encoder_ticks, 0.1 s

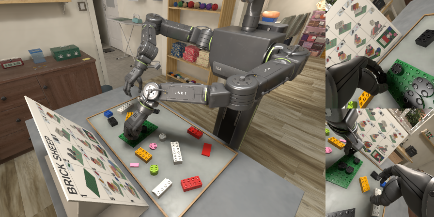R joints 114 57 -119 115 63 -58 69, 539 -228 139, 0 0 -100, 100 0 0, 40, tips 13 13 104, 20 66 106, 5 65 105, -9 34 56, -18 33 50. L joints 82 0 -94 58 52 -64 65, 647 -69 52, -1 0 -100, -100 6 1, 24, tips 13 -20 104, 20 -58 105, 4 -56 105, -8 -36 47, -18 -35 43. Torso joints 716. Base. Camera 864 376 535, -52 -62 -59, -77 63 1
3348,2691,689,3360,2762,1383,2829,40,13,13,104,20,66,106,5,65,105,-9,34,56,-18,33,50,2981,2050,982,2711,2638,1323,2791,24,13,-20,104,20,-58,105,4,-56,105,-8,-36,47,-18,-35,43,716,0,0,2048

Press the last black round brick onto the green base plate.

3347,2690,690,3360,2762,1383,2829,40,13,12,104,20,66,106,5,65,105,-9,34,55,-17,33,50,2965,2026,978,2684,2623,1334,2802,10,14,-40,99,19,-48,103,4,-47,101,-8,-36,47,-18,-35,43,716,0,0,2048
